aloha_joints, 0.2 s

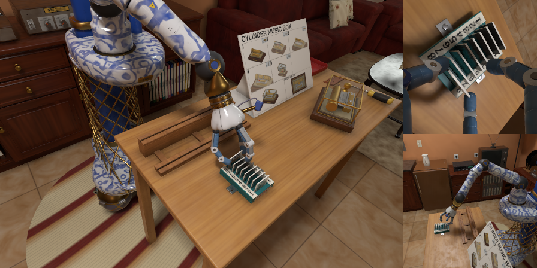R joints 25 61 47 91 -95 30 134, 711 66 76, 56 6 -82, 43 -87 23, 52, tips 0 -36 147, 27 15 146, -30 18 146. Torso joints 537. Base. Camera 977 -314 555, -56 49 -67, 61 79 7
[0.438, 1.059, 0.813, 1.596, -1.655, 0.518, 2.343, 0.37, 0.000, -0.036, 0.147, 0.027, 0.015, 0.146, -0.030, 0.018, 0.146, 0.537, 0.000, 0.000, 0.000]

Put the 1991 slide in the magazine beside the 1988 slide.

[0.413, 1.055, 0.795, 1.594, -1.681, 0.540, 2.366, 0.26, 0.000, -0.032, 0.146, 0.026, 0.015, 0.146, -0.027, 0.014, 0.145, 0.537, 0.000, 0.000, 0.000]
